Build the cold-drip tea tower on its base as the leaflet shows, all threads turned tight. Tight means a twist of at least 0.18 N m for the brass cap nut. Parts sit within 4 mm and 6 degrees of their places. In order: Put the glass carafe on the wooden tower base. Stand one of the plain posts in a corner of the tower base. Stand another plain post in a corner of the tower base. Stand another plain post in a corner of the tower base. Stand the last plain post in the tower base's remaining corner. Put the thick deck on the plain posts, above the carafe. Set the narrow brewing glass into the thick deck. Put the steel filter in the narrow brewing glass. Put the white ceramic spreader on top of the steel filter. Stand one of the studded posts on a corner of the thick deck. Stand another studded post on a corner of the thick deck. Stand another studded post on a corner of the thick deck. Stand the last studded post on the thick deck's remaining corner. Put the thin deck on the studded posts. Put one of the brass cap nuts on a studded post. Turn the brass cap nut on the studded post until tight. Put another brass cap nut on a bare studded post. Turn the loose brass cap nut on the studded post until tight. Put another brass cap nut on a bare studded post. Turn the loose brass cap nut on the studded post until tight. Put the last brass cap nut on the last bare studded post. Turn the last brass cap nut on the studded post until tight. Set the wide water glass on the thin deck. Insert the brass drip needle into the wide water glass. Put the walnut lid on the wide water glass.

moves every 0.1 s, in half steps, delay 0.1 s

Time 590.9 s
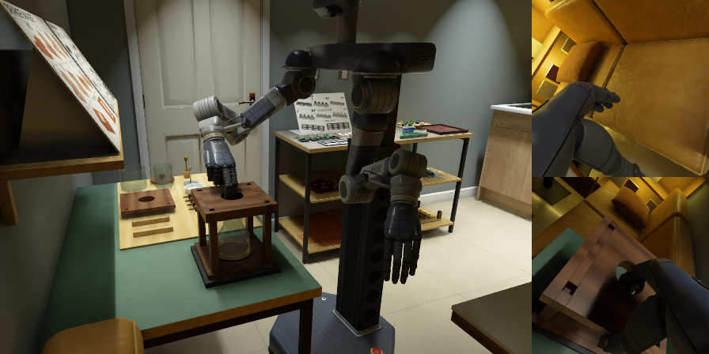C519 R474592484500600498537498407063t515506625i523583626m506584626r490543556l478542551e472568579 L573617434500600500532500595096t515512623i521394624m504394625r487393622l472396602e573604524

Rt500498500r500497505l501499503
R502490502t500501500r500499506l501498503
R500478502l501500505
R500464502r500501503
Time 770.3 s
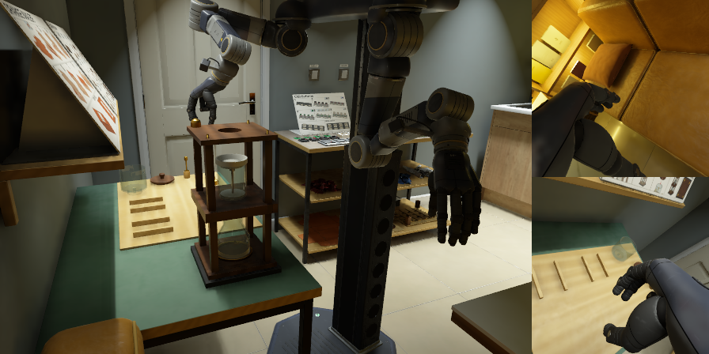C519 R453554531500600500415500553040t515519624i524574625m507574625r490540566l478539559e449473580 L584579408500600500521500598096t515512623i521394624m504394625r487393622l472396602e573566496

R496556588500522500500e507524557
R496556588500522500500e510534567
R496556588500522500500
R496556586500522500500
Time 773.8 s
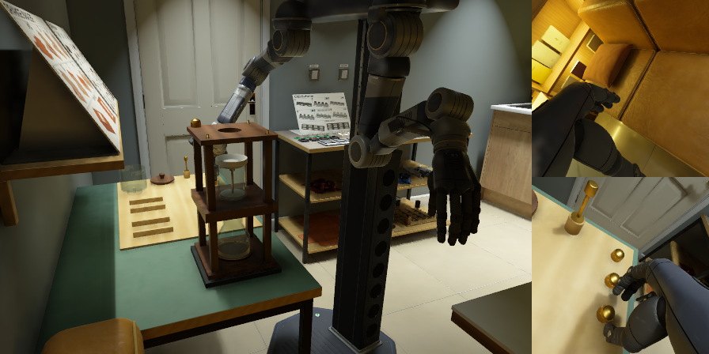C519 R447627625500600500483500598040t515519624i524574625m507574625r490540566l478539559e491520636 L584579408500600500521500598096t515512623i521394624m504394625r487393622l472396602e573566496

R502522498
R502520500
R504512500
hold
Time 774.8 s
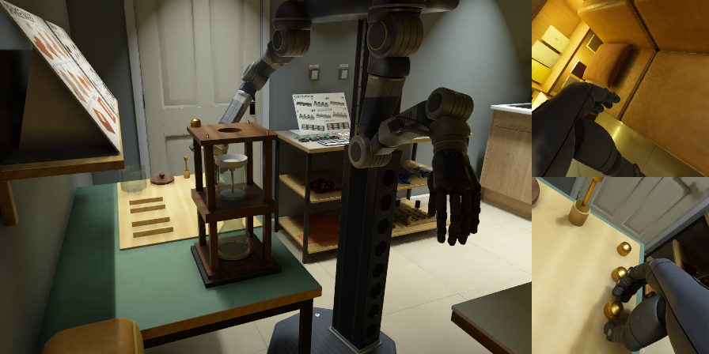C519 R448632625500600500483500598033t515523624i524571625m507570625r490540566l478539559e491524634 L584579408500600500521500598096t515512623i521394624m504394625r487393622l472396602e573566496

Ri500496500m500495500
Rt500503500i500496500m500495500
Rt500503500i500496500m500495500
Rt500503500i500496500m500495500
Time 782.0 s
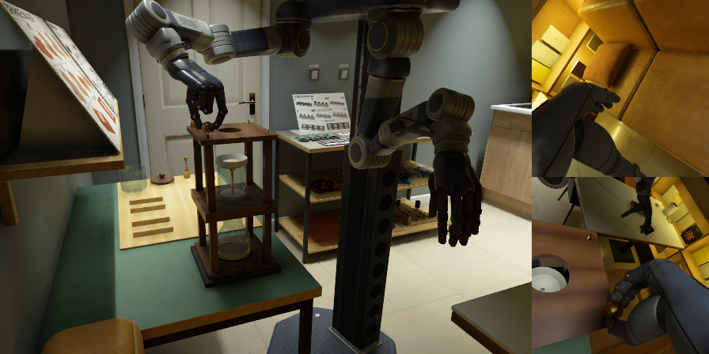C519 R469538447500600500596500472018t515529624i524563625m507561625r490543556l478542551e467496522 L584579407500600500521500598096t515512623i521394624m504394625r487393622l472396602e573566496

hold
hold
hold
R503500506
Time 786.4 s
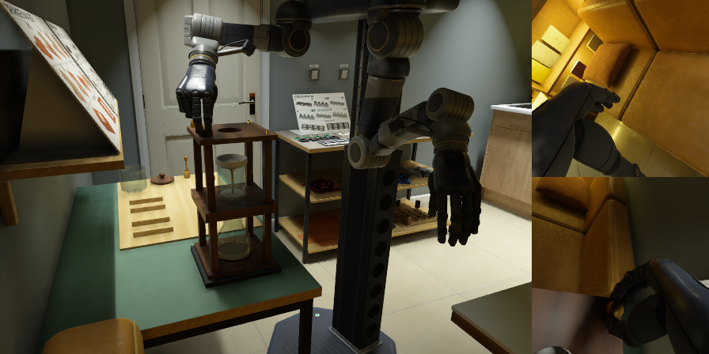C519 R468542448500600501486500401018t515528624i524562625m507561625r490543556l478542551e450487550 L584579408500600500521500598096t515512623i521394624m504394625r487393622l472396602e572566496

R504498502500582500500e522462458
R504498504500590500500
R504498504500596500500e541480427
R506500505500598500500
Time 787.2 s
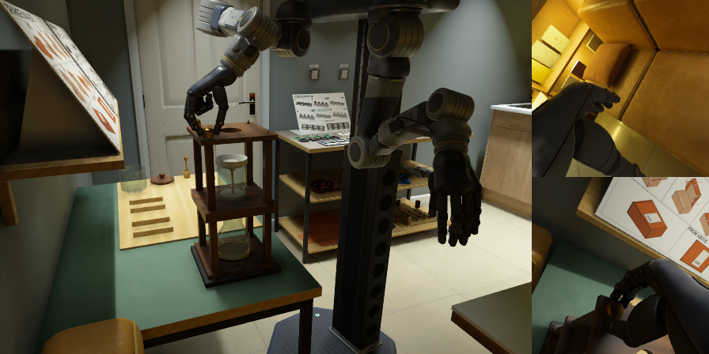C519 R469542448500600499400500497018t515528624i524562625m507561625r490543556l478542551e466479524 L584579408500600500521500598096t515512623i521394624m504394625r487393622l472396602e572566496

R504500504502598498500
R502500504502588498500
R502500504500572500500
R502500504500540500500
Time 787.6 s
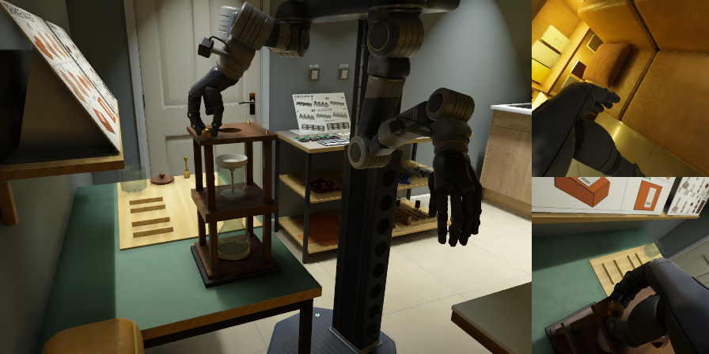C519 R469542448500600500421500562018t515528624i524562625m507561625r490543556l478542551e481486510 L584579407500600500521500598096t515512623i521394624m504394625r487393622l472396602e572566496

R501500506
hold
R502500504500500500500
hold
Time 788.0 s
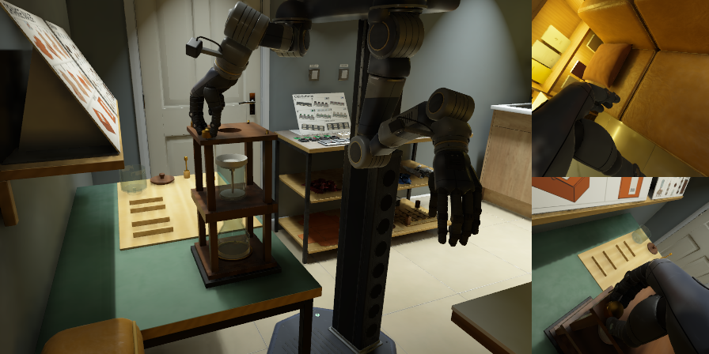C519 R469542448500600500429500570018t515528624i524562625m507561625r490543556l478542551e486487507 L584579408500600500521500598096t515512623i521394624m504394625r487393622l472396602e572566496

hold
R502500504500498500500t502509498i499497499m499493497
R500498504500494500500t500503499i500499499m500498499e496492504
R502494504500486500500t500499500i500501500m500501500e487488509
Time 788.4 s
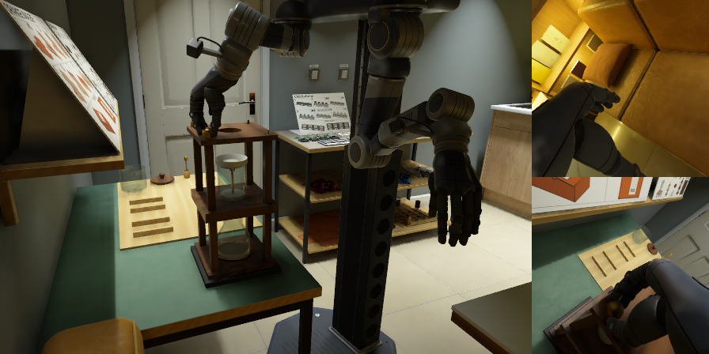C519 R469542448500600500428500569018t515528624i524562625m506561625r490543556l478542551e487487507 L584579408500600500521500598096t515512623i521394624m504394625r487393622l472396602e572566496

R503492506500474500500t500498500i500502500m500502500
R503492506500448500500t500497500i500503500m500503500
R501494506498424500500t500496500i500505500m500505500e433470550
R501496506498410498500i500506500m500508500r500500503l500498504
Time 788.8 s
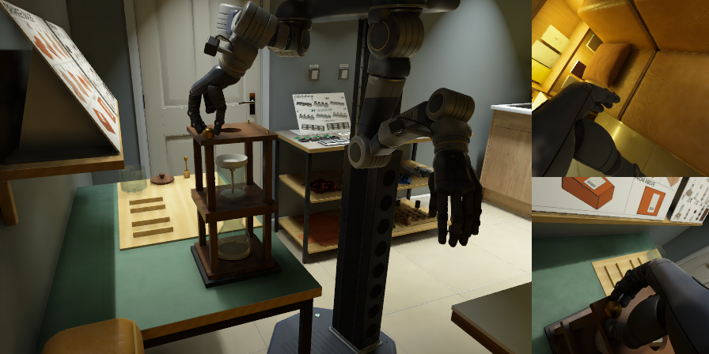C519 R470541448500600500410500544024t515525624i524565625m507564625r490543556l478542551e480484511 L584579407500600500521500598096t515512623i521394624m504394625r487393622l472396602e572566496

R502496504500400498500m500506500r500498506l500499503e434470564
R500496502500396500500r500496505l500498506
R500498502500394500500r500498505e436484583
R500498500498394498500r500501503l501499504
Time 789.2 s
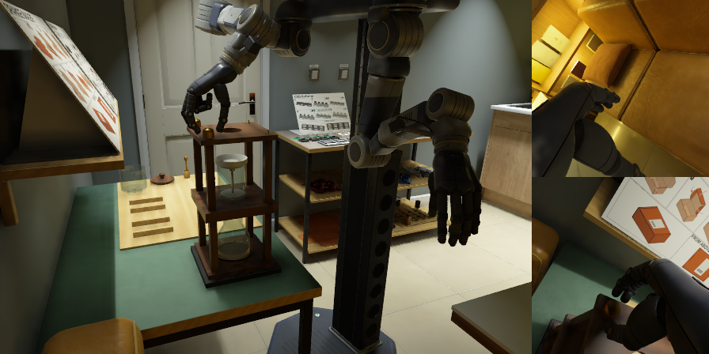C519 R469541448500600501405500470033t515523624i524571625m507571625r490540562l478539556e465478526 L584579408500600500521500598096t515512623i521394624m504394625r487393622l472396602e572566496

R500500500498396498500r500501503e449510582
R500500502498402500500r500500502
R502500502498410500500e471516558
R502500502498418498500r500499501
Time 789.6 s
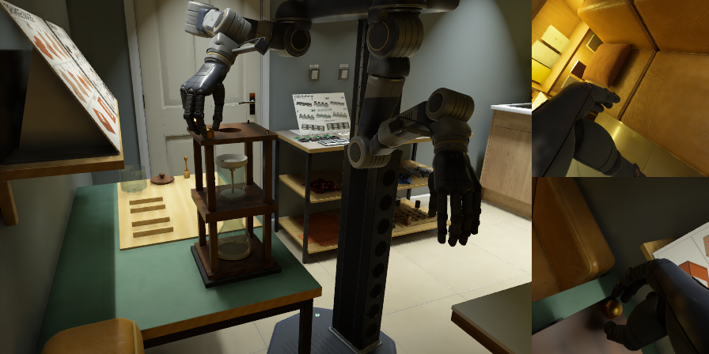C519 R469541448500600501460501408033t515522624i524571625m507571625r490541565l479539559e453479546 L584579408500600500521500598096t515512623i521394624m504394625r487393622l472396602e572566496

R500500502498422498500
R500502502498424498500e488554517
R500502502500424500500
R502502502500420500500
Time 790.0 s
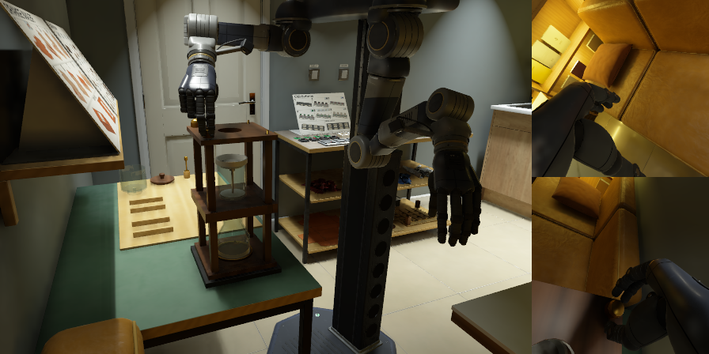C519 R469541448500600500511500401033t515522624i524571625m507571625r490540566l479539559e450487551 L584579408500600500521500598096t515512623i521394624m504394625r487393622l472396602e572566496

R502502502498418500500e515572465
R500502502498418500500
R502504504500416500500
R502502504500436500500
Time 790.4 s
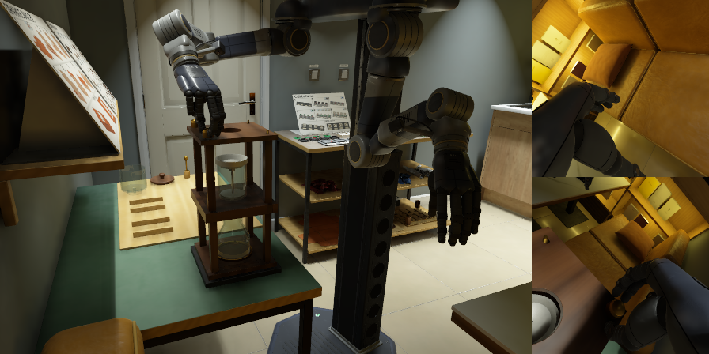C519 R469542448501600500566500425033t515522624i524571625m507571625r490540566l479539559e453500544 L584579408500600500521500598096t515512623i521394624m504394625r487393622l472396602e572566496

R502500502500472500500
R502498502500494502500
hold
hold
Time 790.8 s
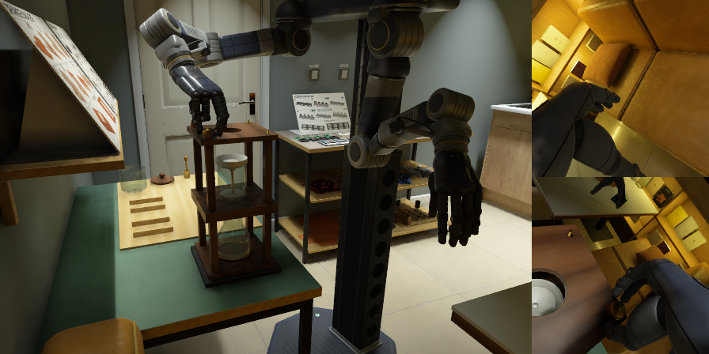C519 R469542448501600500581500441033t515522624i524571625m507571625r490540566l479539559e457500536 L584579408500600500521500598096t515512623i521394624m504394625r487393622l472396602e572566496

hold
hold
R498498502
hold
hold
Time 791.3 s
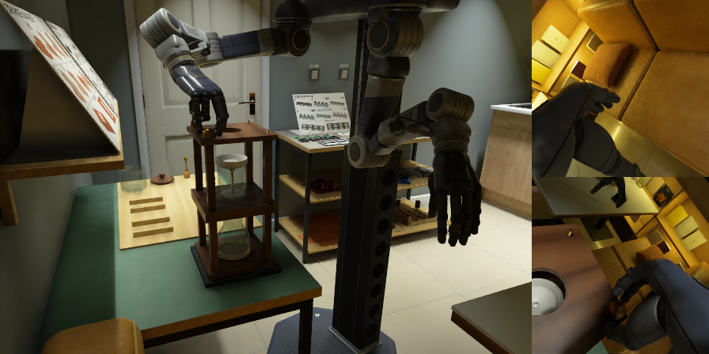C519 R469542448500600500580500441033t515522624i524571625m507571625r490540566l479539559e457500536 L584579408500600500521500598096t515512623i521394624m504394625r487393622l472396602e572566496

R502500504m500499500
R504500502t500505500i499496500m500495500
R504500498
R504500498i500496500m500495500
Rt500504500i500496500m500495500
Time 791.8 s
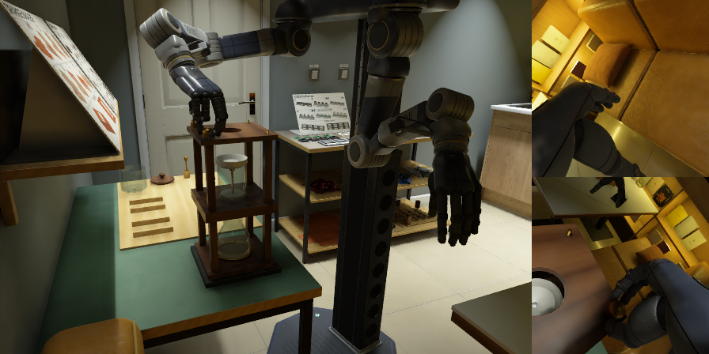C519 R469542448500600500580500441025t515527624i523567625m507566625r490540566l479539559e457500536 L584579408500600500521500598096t515512623i521394624m504394625r487393622l472396602e572566496

Ri500496500m500495500
R502500504500502502500t500499500i500496500m500497500
R502500504500510502500i500496500m500500499
R502498504498526500500i500496500
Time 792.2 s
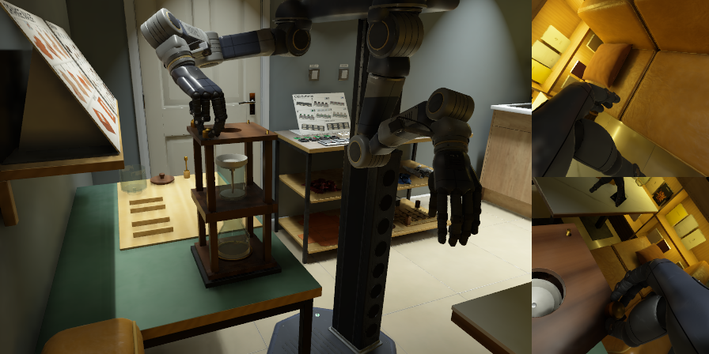C519 R469542448500600500579500439021t515526625i524563625m507563626r490540566l479539559e457500536 L584579408500600500521500598096t515512623i521394624m504394625r487393622l472396602e572566496

R502498504500554500500t500505499i500499500m500497499
R502498502500580500500t501513497i499497499m499493498r500501498l500501498e473492556
R502496502498586500500t502516496i499496498m499492498r500500497l501500497
R502496502498582500500t503517495i499494497m499492497r500500497l501500497e483460537
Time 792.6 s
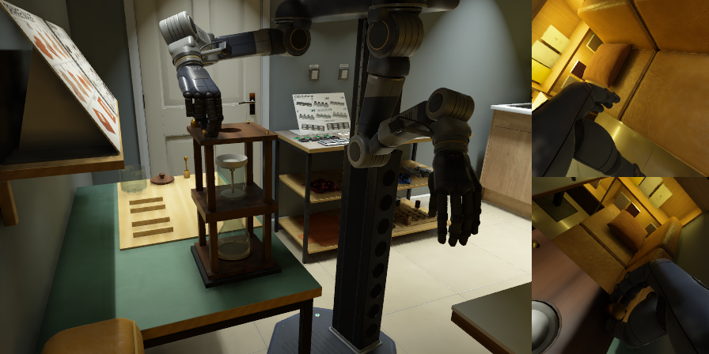C519 R469542448499600501544501410019t514528624i524562625m506562625r490541565l479539558e453500545 L584579408500600500521500598096t515512623i521394624m504394625r487393622l472396602e572566496

R502496500498580500500t503518495i499492497m500491496r500500497l501500498
R500496500500580498500t502519494i498491497m500490495r500500497l500500498e498468498
R500494500500580498500t502521493i498490497m500489495r500500497l500500498
R502496500500584500500r500500497l500500498
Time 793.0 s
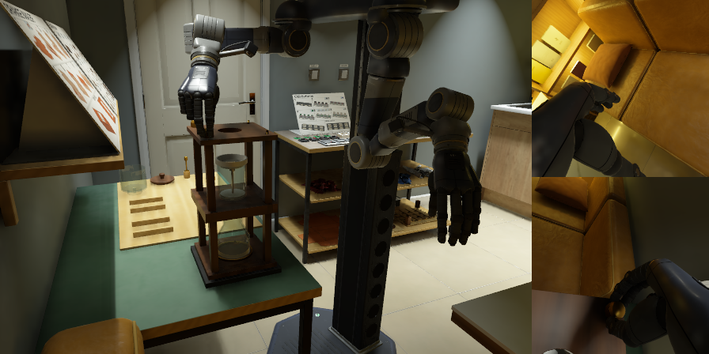C519 R469542448500600501485501401018t515529624i524561625m506562625r490540561l479539555e450492549 L584579408500600500521500598096t515512623i521394624m504394625r487393622l472396602e572566496

R502496502498588500500r500501497l500501498
R504496504500592500500l500501498e530474438
R504496502500598500500
R504496502500600500500r499501498l500501499e552492414
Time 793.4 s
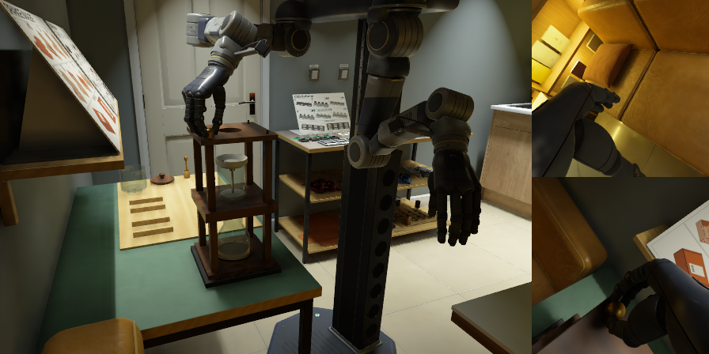C519 R469542448500600500427500432017t515529624i524561625m506562625r490541558l479540552e454486540 L584579408500600500521500598096t515512623i521394624m504394625r487393622l472396602e572566496

R504498504502600500500
R504498504502600500500e566508417
R504498504502600500500r500502499l500501499
R502498504502594500500e572512432
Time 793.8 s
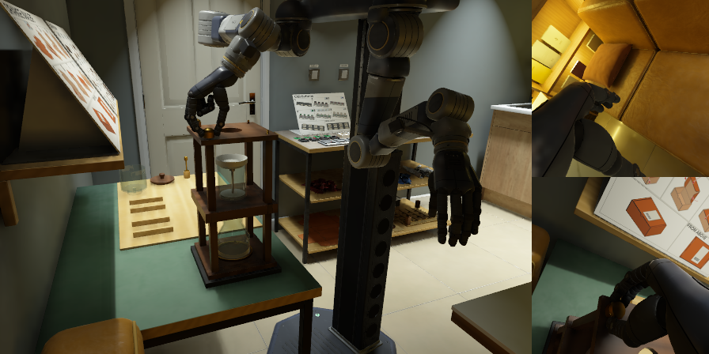C519 R469542447500600499400500501017t515529624i524561625m506562625r490542556l478541551e466487523 L584579408500600500521500598096t515512623i521394624m504394625r487393622l472396602e572566496

R502498502502586500500
R502498504502558500500
R501498506500524498500
Rt502517495i499493497m499490496
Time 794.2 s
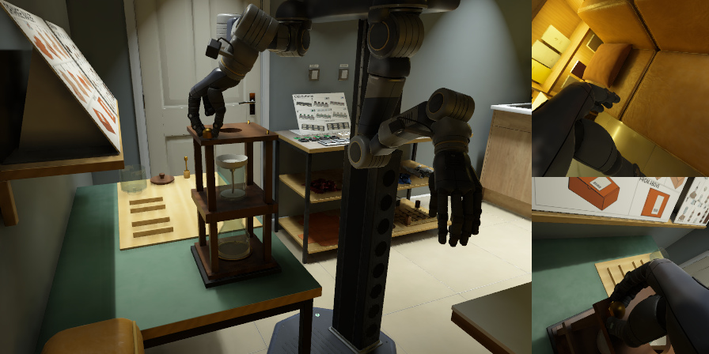C519 R469542447499600500414499550017t515529624i524561625m506562625r490543556l478542551e480489511 L584579407500600500521500598096t515512623i521394624m504394625r487393622l472396602e572566496

Rt502514496i499494498m499492497
hold
R504498502
hold
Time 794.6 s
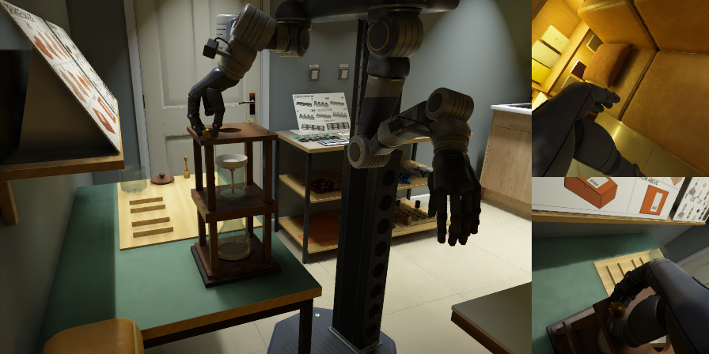C519 R469542448500600500414500551018t515529624i524562625m506562625r490543556l478542551e480489511 L584579408500600500521500598096t515512623i521394624m504394625r487393622l472396602e572566496

R506496503
hold
hold
R502498502500498500500t501513497
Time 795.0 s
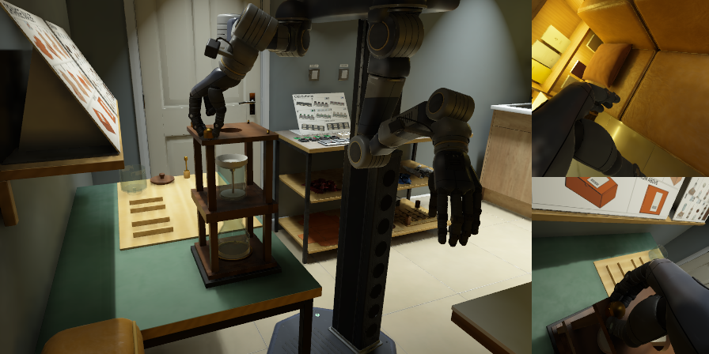C519 R470542447500600500414500551018t515529624i524562625m505562625r490543556l478542551e480489510 L584579408500600500521500598096t515512623i521394624m504394625r487393622l472396602e572566496

R502496502500494500500t500506499i499497500m500496499
R504492504500486500500t500499500i500501500m500501500
R503490506500474500500t500498500i500502500m500502500
R501490506500442500500t500497499i500503499m500503499e452480538
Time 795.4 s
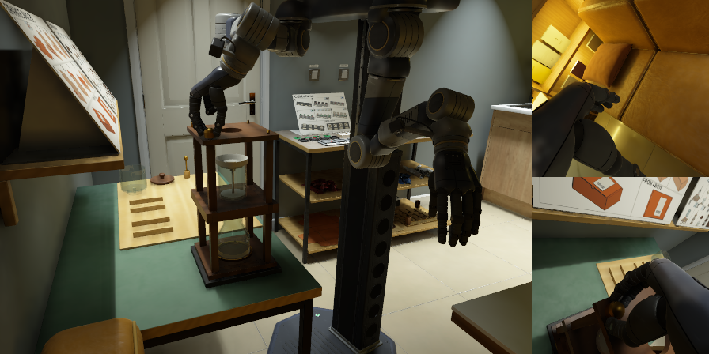C519 R470541447500600500409500540021t515527624i524564625m505564626r490543556l478542551e477489512 L584579407500600500521500598096t515512623i521394624m504394625r487393622l472396602e572566496

R501494506500410500500t500496500i500503500m500503500e430478562
R501498506500396500500t500496500i500505500m500507500r500499502l500499501
R500498502500394500500i500505500r500498506l501498505e431492580
R498498500498396500500m501504500r500499504l500498504e438492583
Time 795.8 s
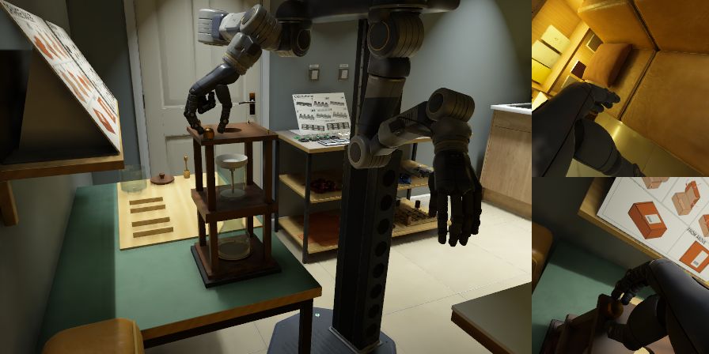C519 R470541448500600500403500477030t515524624i524568625m505569625r490543557l478541551e466486523 L584579408500600500521500598096t515512623i521394624m504394625r487393622l472396602e572566496

R500500500500396498500m501500500r500497504l501498504
R502500502500396498500r500498504l501498503e452516584
R502500502498400498500l501499503e463514575
R500500502498408500500e475520556
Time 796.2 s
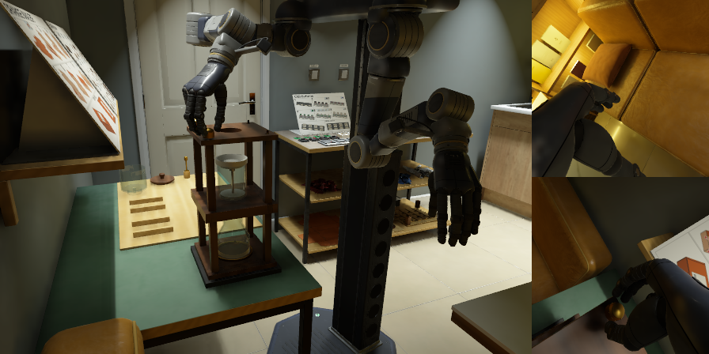C519 R470541447500600501448501415033t515523624i524570625m506571625r490539563l479538557e454486541 L584579408500600500521500598096t515512623i521394624m504394625r487393622l472396602e572566496

R500502502498418500500r500500502 Le504500500
R502502502498422498500l500500501
R502502502500422498500r500501501e500546504
R500500502500422500500r500501501l500501501
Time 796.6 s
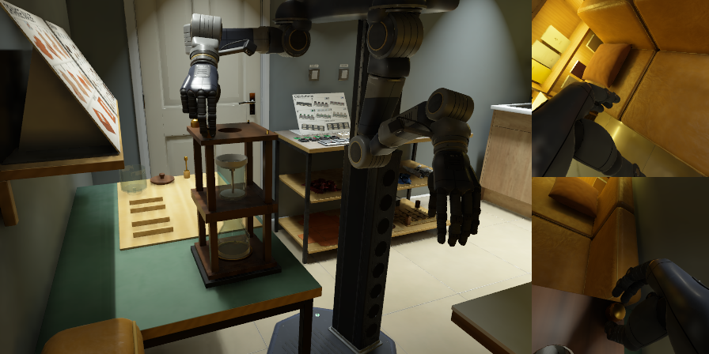C519 R470541448500600500509500400033t515523624i524570625m506571625r490539565l479538559e450493550 L584579408500600500521500598096t515512623i521394624m504394625r487393622l472396602e573566496

R500504504500420500500
R500504504500418500500
R502502502498434500500e520508456
R504500502498468500500
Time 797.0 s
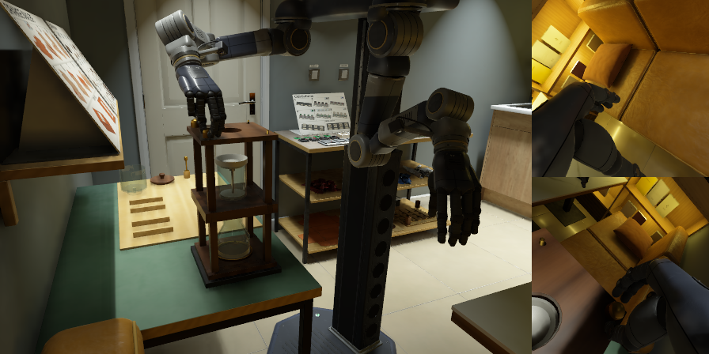C519 R470542448501600500563500422033t515523624i524570625m506571625r490540566l479539559e453501543 L584579408500600500521500598096t515512623i521394624m504394625r487393622l472396602e573565497

R502498502500492502500
hold
R499498506
R498498504t500504501i500497501m500495500
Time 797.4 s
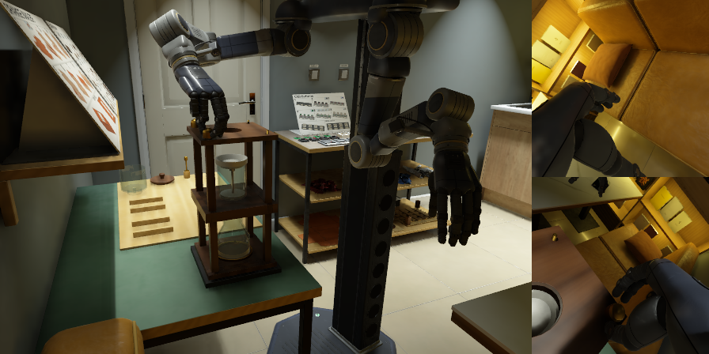C519 R470542448500600500569500428033t515523624i524570625m506571625r490540566l479539559e454500540 L584579408500600500521500598096t515512623i521394624m504394625r487393622l472396602e573566496

R496500504
R496500504t500505500i500495500m500495500
Rt500506500i500493500m500495500
Rt500506500i500494500m500495500
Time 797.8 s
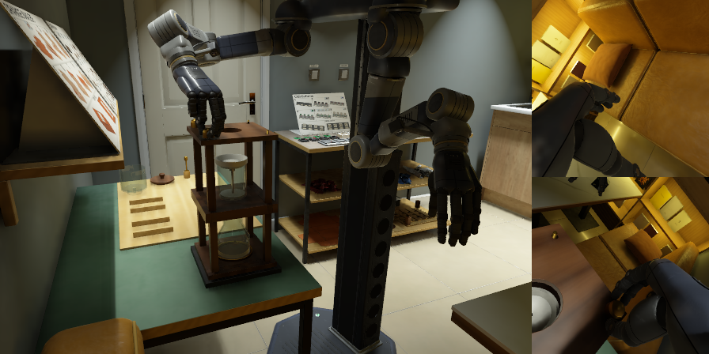C519 R469542448500600500569500428023t515527625i524566626m506565626r490540566l479539559e454500541 L584579408500600500521500598096t515512623i521394624m504394625r487393622l472396602e573566496

Rt500500499m500499500
R502500504500506500500t501509497i499496498m500496498r500500499
R502500504500516500500t502518494i498492497m499492496r500500497l500500497
R500498504500538500500t503524492i498490496m499489495l501500497
